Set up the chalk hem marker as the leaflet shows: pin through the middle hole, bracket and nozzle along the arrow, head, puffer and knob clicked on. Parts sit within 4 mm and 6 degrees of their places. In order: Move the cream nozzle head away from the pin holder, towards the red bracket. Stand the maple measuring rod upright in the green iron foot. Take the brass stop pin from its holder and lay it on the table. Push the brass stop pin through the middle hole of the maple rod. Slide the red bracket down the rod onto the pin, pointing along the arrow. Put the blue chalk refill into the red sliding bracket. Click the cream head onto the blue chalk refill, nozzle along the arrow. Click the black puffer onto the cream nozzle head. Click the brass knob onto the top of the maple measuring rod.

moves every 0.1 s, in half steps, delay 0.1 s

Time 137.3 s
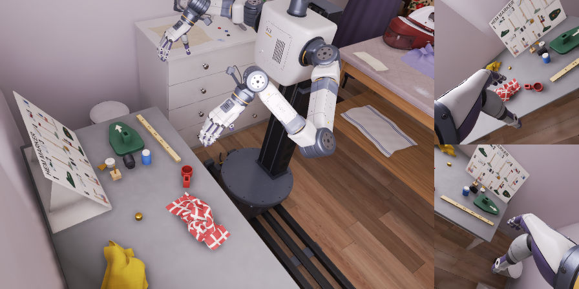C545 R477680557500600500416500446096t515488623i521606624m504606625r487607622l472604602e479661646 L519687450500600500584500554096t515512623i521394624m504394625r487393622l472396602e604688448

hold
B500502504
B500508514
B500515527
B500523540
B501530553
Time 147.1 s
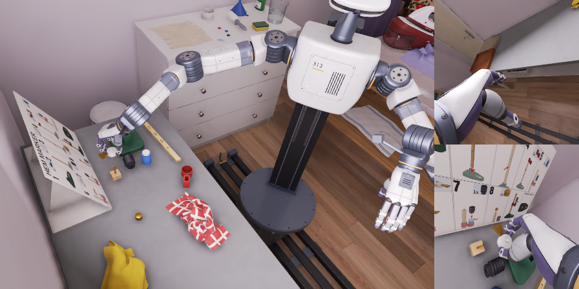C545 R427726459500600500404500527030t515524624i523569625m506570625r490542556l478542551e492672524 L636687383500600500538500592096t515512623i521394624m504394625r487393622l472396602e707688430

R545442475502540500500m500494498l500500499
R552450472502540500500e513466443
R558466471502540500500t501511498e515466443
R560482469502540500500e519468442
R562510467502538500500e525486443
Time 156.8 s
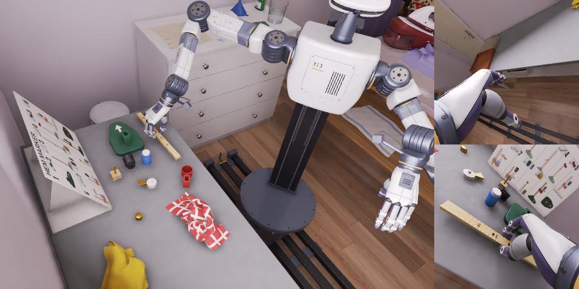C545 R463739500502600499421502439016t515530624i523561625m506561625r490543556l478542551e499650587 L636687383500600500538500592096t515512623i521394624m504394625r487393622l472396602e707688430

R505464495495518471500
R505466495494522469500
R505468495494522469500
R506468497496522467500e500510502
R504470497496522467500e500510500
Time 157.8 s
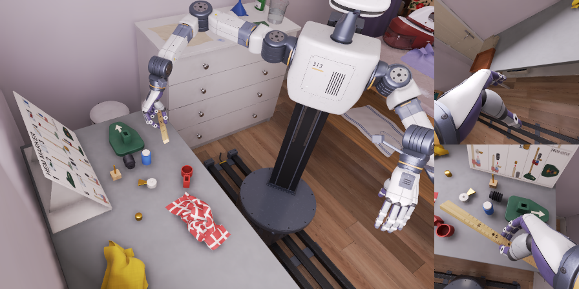C545 R467721497550584480415543468015t515530624i523561625m506561625r490543556l478542551e500650588 L636687383500600500538500592096t515512623i521394624m504394625r487393622l472396602e707688430

R504470497494522467500
R505470495494522467500
R504472497494522467500
R506472497496522467500
R506470497496522467500
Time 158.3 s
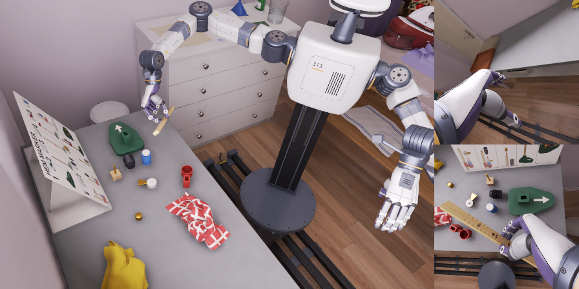C545 R470713496567565465427566482015t515530624i523561625m506561625r490543556l478542551e499651587 L636687383500600500538500592096t515512623i521394624m504394625r487393622l472396602e707688430

R507470495494522467500t500511497i500496499
R505472495494522469500
R504472497494522467500
R504472497494522467500
R506472497494522467500
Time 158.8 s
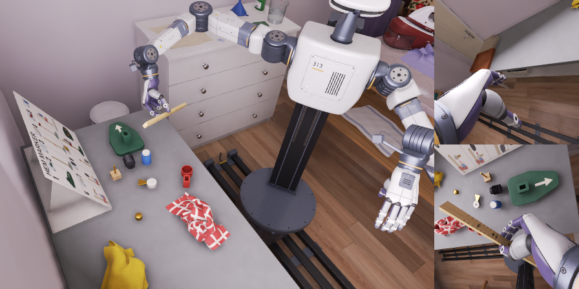C545 R471705494574545450443582490016t515530624i524561625m506561625r490543556l478542551e500651587 L636687383500600500538500592096t515512623i521394624m504394625r487393622l472396602e707688430

R506472497496522467500
R507470495496522467500
R505470495494522467500
R505472495494522467500
R505472495494522467500e505508511
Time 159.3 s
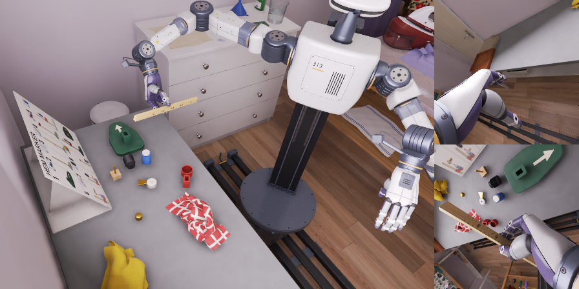C545 R473696492571518432471596495016t515530624i524561625m506561625r490543556l478542551e500650589 L636687383500600500538500592096t515512623i521394624m504394625r487393622l472396602e707688430

R505470495494522467500e508506513
R503470494494522467500
R500472496494524467500
R501472494494522467500
R499472494494522469500
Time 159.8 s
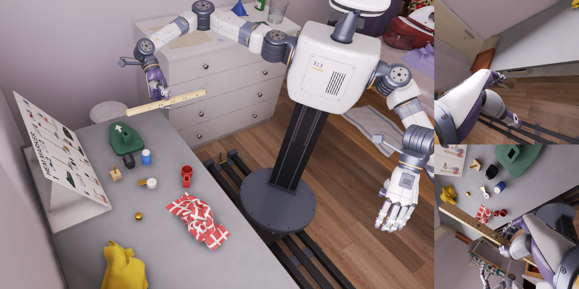C545 R473688490557495418500600493016t515530624i524561625m506561625r490543556l478542551e502651592 L636687383500600500538500592096t515512623i521394624m504394625r487393622l472396602e707688430

R497472494494522467500
R497472494494522467500
R493474493494522467500
R489478495496522469500
R482482496494522467500
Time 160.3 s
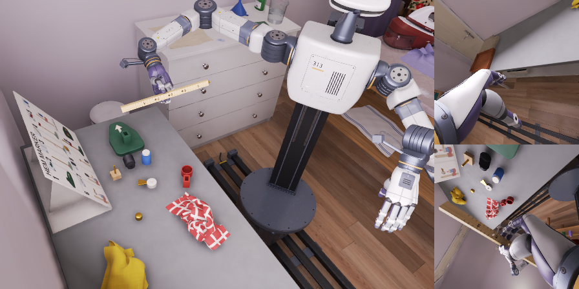C545 R472680488538478410524596487016t515530624i524561625m506561625r490543556l478542551e504650595 L636687383500600500538500592096t515512623i521394624m504394625r487393622l472396602e707688430

R480488496494522467500
R476490495494522467500m499493497
R474492497494522469500
R474494497494522469500
R474498499496522467500
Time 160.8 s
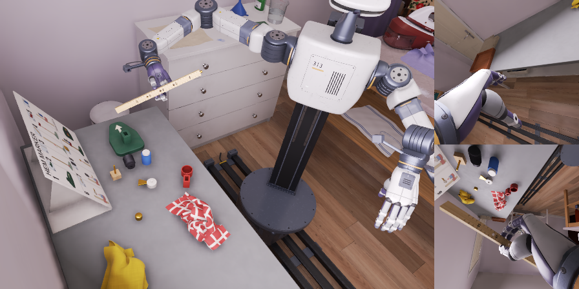C545 R465676487508466406549583474016t515530624i524561625m506561625r490543556l478542551e505650596 L636687383500600500538500592096t515512623i521394624m504394625r487393622l472396602e707688430

R474502501494522467500
R473506503494524467500
R474508501494524469500
R474510501496522467500
R475510503494522467500e502514504
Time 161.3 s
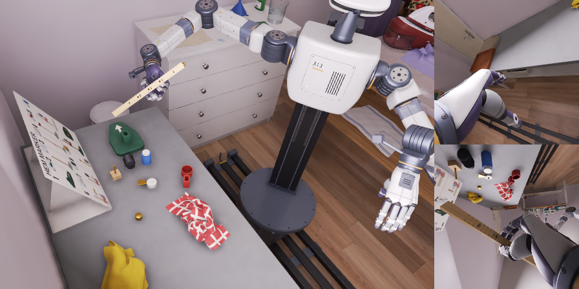C545 R457676487478463410564565458015t515530624i524561625m506561625r490543556l478542551e506651597 L636687383500600500538500592096t515512623i521394624m504394625r487393622l472396602e707688430

R473512503494522467500
R473512503494522469500
R475514503496522469500
R475514503496522467500
R475514505494522467500
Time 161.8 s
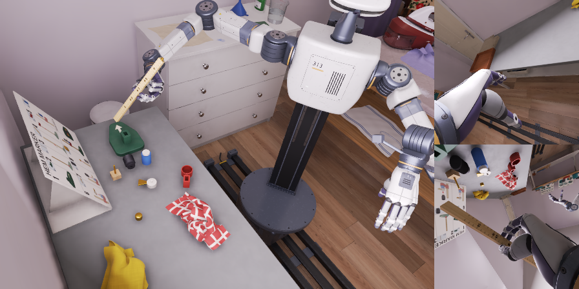C545 R449680488451469418570543442015t515530624i524561625m506561625r490543556l478542551e507653598 L636687383500600500538500592096t515512623i521394624m504394625r487393622l472396602e707688430

R475512505494524467500
R477512503496522469500
R486508502496514481500
R494504501499504494500
hold
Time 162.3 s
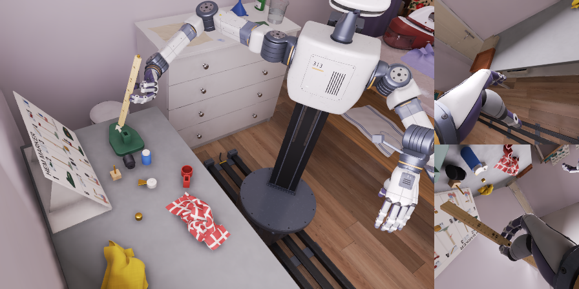C545 R442683489431481430567522429015t515530624i524561625m506561625r490543556l478542551e508655599 L636687383500600500538500592096t515512623i521394624m504394625r487393622l472396602e707688430

hold
R490504501497510488500
R479510504495518475500
R477514505496522469500
R477516505496520469500
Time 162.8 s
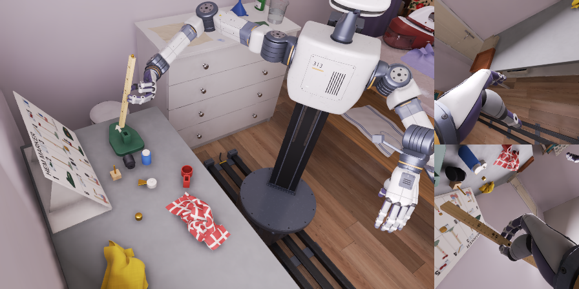C545 R440685489425487435563515424015t515530624i524561625m506561625r490543556l478542551e508655599 L636687383500600500538500592096t515512623i521394624m504394625r487393622l472396602e707688430

R481516504495516475500
R486518502496512483500
R494520501
R498516500500504498500
R500512500
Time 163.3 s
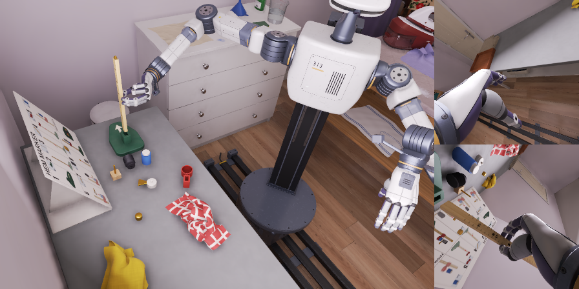C545 R435690491416500445555501416015t515530624i524561625m506561625r490543556l478542551e507658599 L636687383500600500538500592096t515512623i521394624m504394625r487393622l472396602e707688430

R500506500500500498500
R500504500
hold
hold
hold
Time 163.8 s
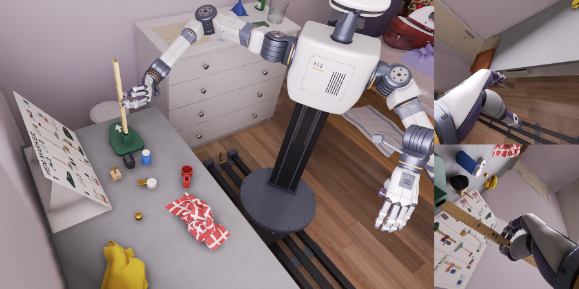C545 R435692491416501446554501416015t515530624i524561625m506561625r490543556l478542551e507658598 L636687383500600500538500592096t515512623i521394624m504394625r487393622l472396602e707688430

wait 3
R500502500t501510498i499495499m500493497
R498506498
R498510498
R500512500
R500512502
R500508500
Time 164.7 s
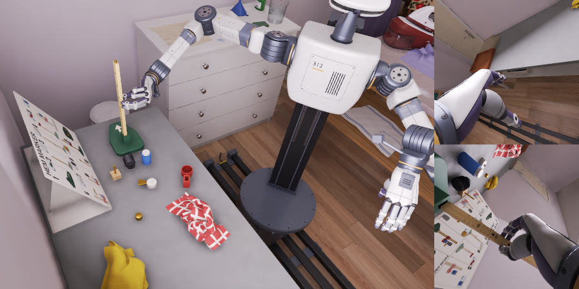C545 R435694490416501446554501416016t515530625i524560625m506560625r490543556l478542551e507659598 L636687383500600500538500592096t515512623i521394624m504394625r487393622l472396602e707688430

hold
hold
R498506502
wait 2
R498504502
R498500502
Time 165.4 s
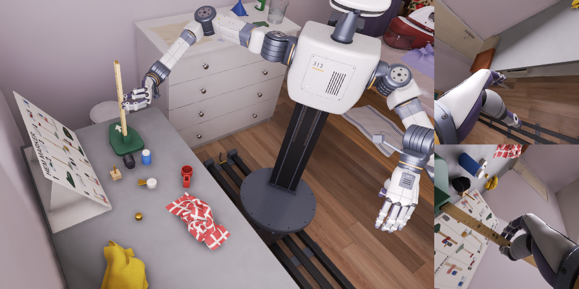C545 R435694490416500446554501416016t514529625i524560625m506560625r490543556l478542551e506659597 L636687383500600500538500592096t515512623i521394624m504394625r487393622l472396602e707688430

R498496502
R498492502
R500490500
R502490500
hold
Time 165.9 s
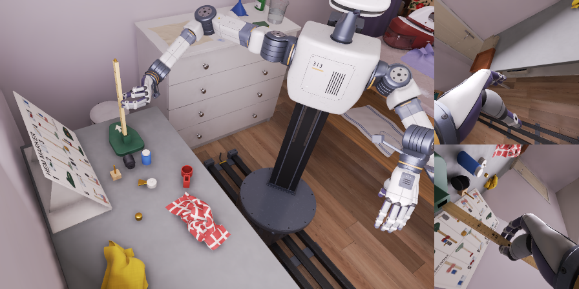C545 R435693490416501446554501416016t515529625i524560625m506560625r490543556l478542551e507659598 L636687383500600500538500592096t515512623i521394624m504394625r487393622l472396602e707688430

R500498500
hold
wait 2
R500500502
R502500504
R501502506
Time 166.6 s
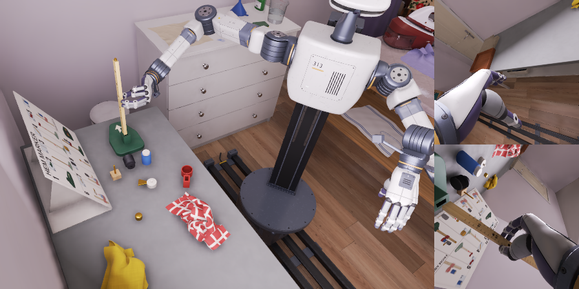C545 R435692491416501446554501416016t515529625i524560625m506560625r490543556l478542551e507658598 L636687383500600500538500592096t515512623i521394624m504394625r487393622l472396602e707688430

R503504506
R502508504
R500512502
R500512500
R500510500
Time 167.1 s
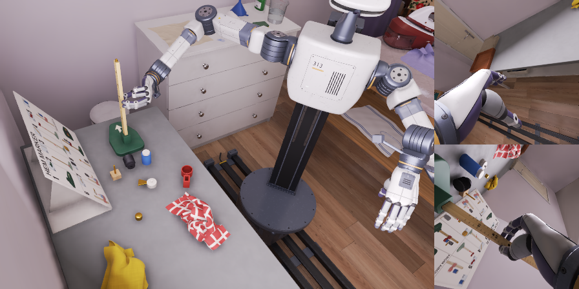C545 R435694492416501446554501416016t515529625i524560625m506560625r490543556l478542551e507659599 L636687383500600500538500592096t515512623i521394624m504394625r487393622l472396602e707688430

Rt501512496i499495498m500495497
hold
hold
hold
hold
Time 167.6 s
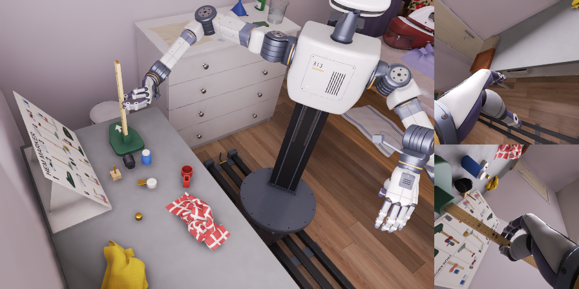C545 R435695492416501446554501416015t515530624i524561625m506560624r490543556l478542551e507659598 L636687383500600500538500592096t515512623i521394624m504394625r487393622l472396602e707688430

R500504500
R500510500
R500518498502500500500
R500522496504500502500
R501526494504500500500
R500526496504500500500
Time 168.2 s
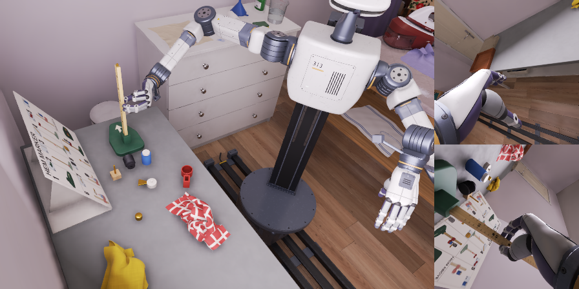C545 R435698491416501446554502416015t515530624i524561625m506560624r490543556l478542551e506659597 L636687383500600500538500592096t515512623i521394624m504394625r487393622l472396602e707688430

R502524498
R500518498
R500512500
R500506500
hold
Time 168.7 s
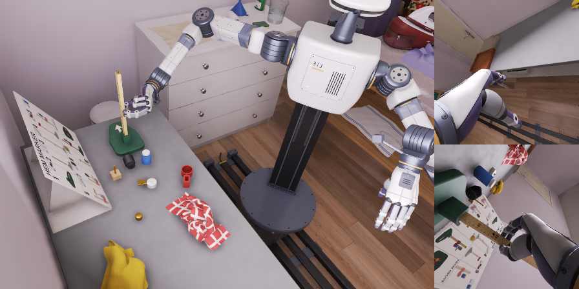C545 R435704491416502446554504416015t515530624i524561625m506560624r490543556l478542551e505660595 L636687383500600500538500592096t515512623i521394624m504394625r487393622l472396602e707688430

R500502500
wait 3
Rt500506499i499497499m500497499
R500502500498500498500t501500500i500499500m500499500
Rt500498500i500502500m500502500
Rt500496500i500505500m500504500
Rt500493500i500511500m500510500r500499502l500499501
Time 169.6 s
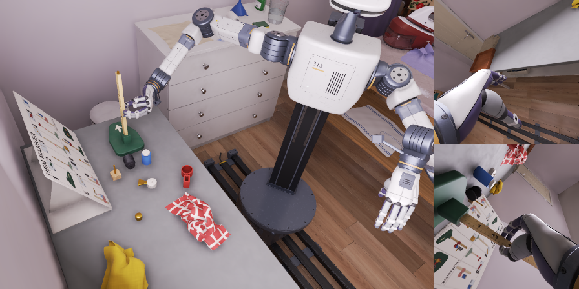C545 R435704491416502446554503416018t514528624i523561625m506561625r490543556l478542551e505660595 L636687383500600500538500592096t515512623i521394624m504394625r487393622l472396602e707688430

Rt501494500m500510501r500497503l501497503
R504500502m500507501r500498506l500498505
R509498505t501499500r500499504e510508513
R519498512l500500502
R526498517r500500502l501500502
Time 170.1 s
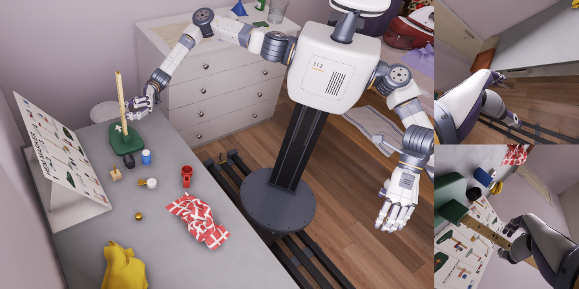C545 R436704491416502446554503416035t515521624i523572625m506572625r490541561l478539555e505661596 L636687383500600500538500592096t515512623i521394624m504394625r487393622l472396602e707688430

R532500520
R530500520r500500502
R522500515r500500502l500500502
R513500508r500500502
R506500503r500500502l500500502
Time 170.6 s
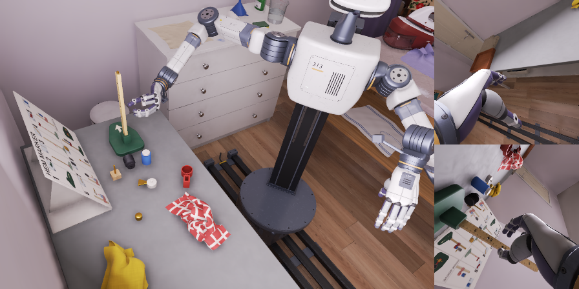C545 R443704496416502446554503416035t515521624i523572625m506572625r490541564l479539558e511662602 L636687383500600500538500592096t515512623i521394624m504394625r487393622l472396602e707689430

Rr500500502
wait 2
Rt500499500i500501500
Rt500492502i499510502m499491494
Rt500480502i496522502m499476477
Rt500472499i494527499m500475462
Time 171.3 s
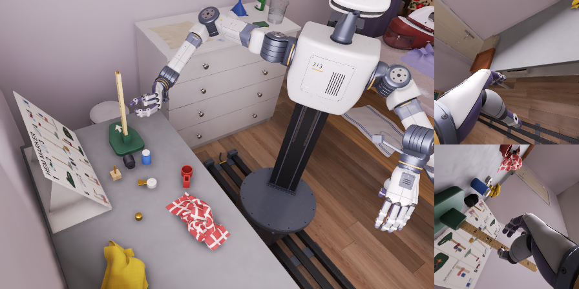C545 R444704496416502446554503416038t515519625i523575626m506570624r490541566l479539559e511662603 L636687383500600500538500592096t515512623i521394624m504394625r487393622l472396602e707689430

Rt500475497i494522496m500484462
Rm500495477
Ri497506498m501499488
Rm501499494
Rm501499495
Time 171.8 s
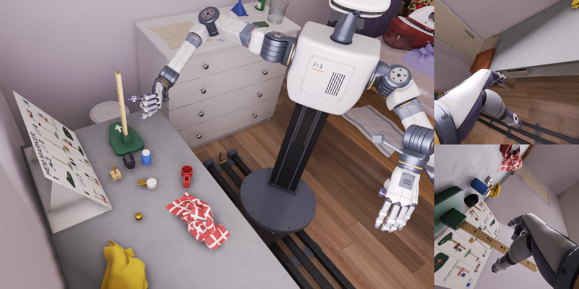C545 R444704496416502446554503416071t515489623i516605624m506544579r490541566l479539559e511662603 L636687383500600500538500592096t515512623i521394624m504394625r487393622l472396602e707689430

hold
R502494500500502498500t500511501i500488502
R504486500502504496500
R508468499503506488500t500514501i500487501
R514448498504508480500t500512500i500489500
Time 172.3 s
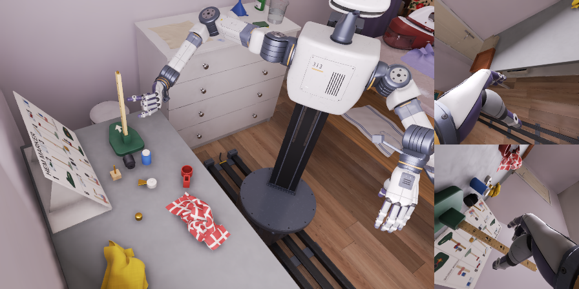C545 R444703496415503447553503415058t515497624i515596626m507543574r490541566l479539559e512662604 L636687383500600500538500592096t515512623i521394624m504394625r487393622l472396602e707689430

R519430490505512472500t500512500i500489500
R520418482508514467500t500513500i500489500
R518422468508516465500t500512500i500489500
R512436451508516465500t500510500i500488500
R504456438508516465500t500509500i500488500
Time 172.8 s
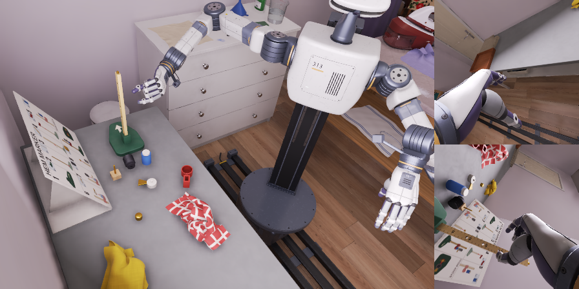C545 R448688494414525456545496411034t515513625i515581626m507543574r490541566l479539559e515659607 L636687383500600500538500592096t515512623i521394624m504394625r487393622l472396602e707689430

R493482427509516463500t500509500i500494500
R485506422509518463500t500508500i500494500
R481526421508518465500t500502499i500495499
R477542427508516465500t501505499i501489498m500500498r500500498l500500498
R474554430508516465500t500502499i500497499m500501500r500499500l501500500
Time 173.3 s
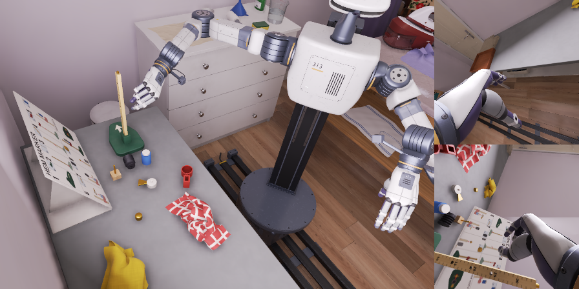C545 R447684475423557473527491404013t515527624i515567626m507543574r490541566l479539560e501659589 L636687383500600500538500592096t515512623i521394624m504394625r487393622l472396602e707689430

R472562436508516465500t500506499i500496499m500500499r500500499l500500499
R471564440508516465500t499500501i499504501m500500501r500500501l500500501
R471566444508518465500t500501500i500499500e475480408
R472568446508518465500t500497501i500504501e479480405
R470570448508516465500e484484401
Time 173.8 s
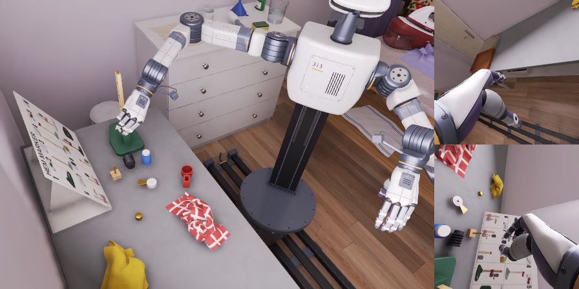C545 R440701459443581488509493401008t515530624i515563625m507543574r490540566l478539559e491653565 L636687383500600500538500592096t515512623i521394624m504394625r487393622l472396602e707688430

R470572452508516465500
R471570458506514468500
R476566465505512472500
R481550477504510480500
R488534486501506488500
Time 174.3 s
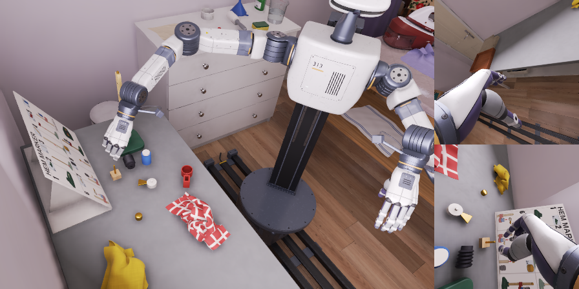C545 R434718449467594500496498400011t515528624i516565625m507543574r490540566l478539559e488654540 L636687383500600500538500592096t515512623i521394624m504394625r487393622l472396602e707688430

R495518495
hold
hold
hold
hold
